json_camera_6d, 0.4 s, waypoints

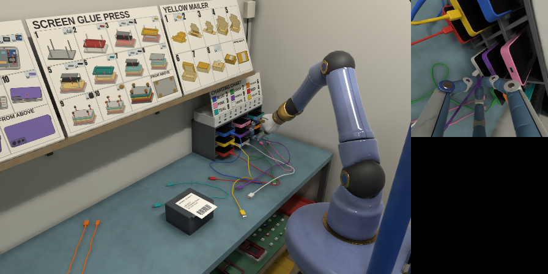R 218 -7 1514, -53 45 72, 28 -70 65, 11, tips 0 -13 146, 10 6 144, -13 7 147. Base. Camera 759, 0 -89 -45
{"arm": {"position": [0.218, -0.007, 1.514], "rotation": [-0.800, -0.547, -0.245, 0.280, -0.703, 0.654], "gripper": 0.011, "thumb": [0.000, -0.013, 0.146], "index": [0.010, 0.006, 0.144], "middle": [-0.013, 0.007, 0.147]}, "base": [0.000, 0.000, 0.000]}

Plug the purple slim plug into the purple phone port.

{"arm": {"position": [0.217, -0.008, 1.513], "rotation": [-0.800, -0.547, -0.245, 0.280, -0.703, 0.654], "gripper": 0.000, "thumb": [0.001, -0.009, 0.144], "index": [0.010, 0.007, 0.144], "middle": [-0.008, 0.002, 0.144]}, "base": [0.000, 0.000, 0.000]}
